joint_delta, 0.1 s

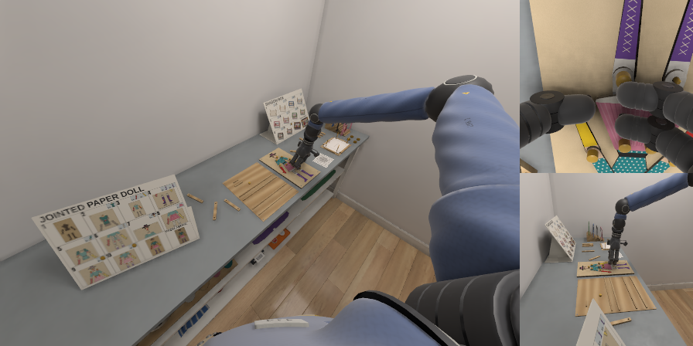R joints 98 48 -122 84 -56 6 7, 873 -439 20, 14 8 -99, -50 87 0, 16, tips 0 -21 159, 15 17 158, -15 18 160. Torso joints 712. Base. Camera 136 -25 728, 70 -16 -69, -22 -97 0

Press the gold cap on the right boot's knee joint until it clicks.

R497501499501507494499502t500501500i500504506m500499500 B500500500
